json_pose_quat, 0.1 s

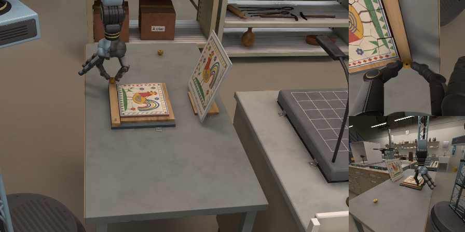R 557 68 69, 0 0 -100, -66 75 0, 19, tips 0 -23 177, 30 125 157, 0 20 177, -30 127 155. Base. Camera -353 -1253 1013, 57 58 -58, 75 -66 7
{"arm": {"position": [0.557, 0.068, 0.069], "rotation": [0.001, 0.351, -0.937, -0.001], "gripper": 0.019, "thumb": [0.000, -0.023, 0.177], "index": [0.030, 0.125, 0.157], "middle": [0.000, 0.020, 0.177], "ring": [-0.030, 0.127, 0.155]}, "base": [0.000, 0.000, 0.000]}

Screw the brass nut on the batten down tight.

{"arm": {"position": [0.559, 0.068, 0.068], "rotation": [0.001, 0.105, -0.994, -0.001], "gripper": 0.003, "thumb": [0.000, -0.019, 0.176], "index": [0.030, 0.128, 0.154], "middle": [0.000, 0.009, 0.174]}}
